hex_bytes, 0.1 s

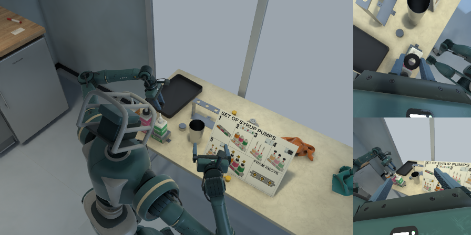R 146 976 737, 2 23 97, 100 3 -3, 110. L -70 1176 1168, 33 94 -11, -32 0 -95, 39. Base. Camera 1420, 1 74 68, 100 -1 0

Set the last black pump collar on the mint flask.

8008008008008008000007EF83085080A7FF7EDB36800800800
